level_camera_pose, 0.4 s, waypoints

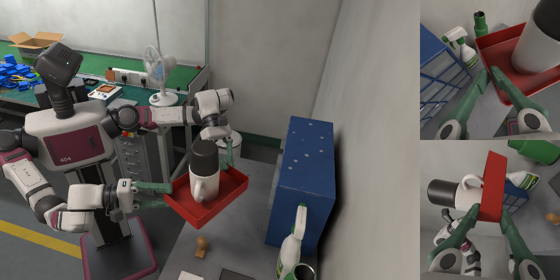R -114 560 492, 99 11 11, -11 99 -1, 36. L 51 551 598, 30 61 -73, -84 -20 -51, 3. Camera 1743, 0 61 80, 100 0 0
R471640373599511511489599499036 L513638400530561427416480449003

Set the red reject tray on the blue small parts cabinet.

R486638376599509510491600499000 L528636402530561427416480449001
